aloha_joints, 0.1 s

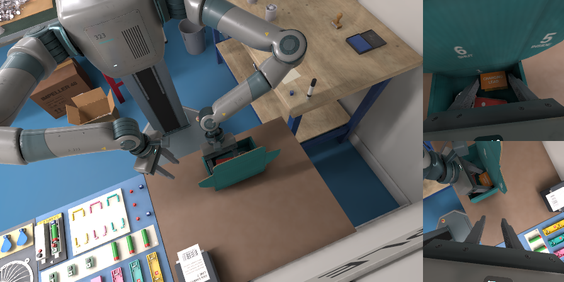R joints 106 23 -112 112 92 -58 33, 555 -6 186, 10 21 -97, 82 -57 -4, 46. L joints 83 38 -115 121 36 -71 100, 597 177 34, 51 0 -86, 0 -100 0, 86. Torso joints 736. Base. Camera 945 94 999, -47 7 -88, 36 92 -12
[1.449, 0.671, -2.013, 2.115, 0.620, -1.233, 1.752, 0.67, 1.845, 0.395, -1.954, 1.957, 1.607, -1.004, 0.576, 0.36, 0.736, 0.000, 0.000, 0.000]

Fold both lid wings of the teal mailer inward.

[1.478, 0.678, -2.001, 2.139, 0.653, -1.249, 1.743, 0.67, 1.844, 0.395, -1.954, 1.958, 1.607, -1.004, 0.576, 0.36, 0.736, 0.000, 0.000, 0.000]
